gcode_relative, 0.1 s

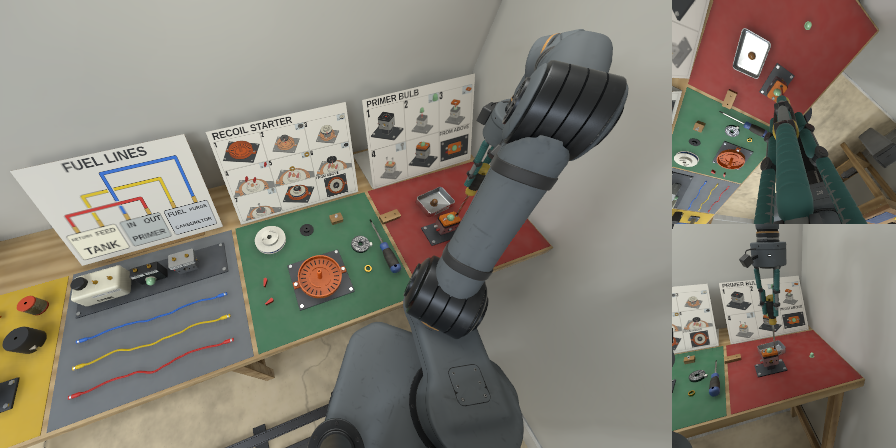R 572 3 239, 0 0 -100, 44 -90 0, 32. Camera 5 192 773, 51 18 -84, 33 -94 0

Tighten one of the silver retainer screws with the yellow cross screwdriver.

G91 G1 X0.4 Y-1.1 Z0.0 A0.0 B0.1 C-12.9 S15.2
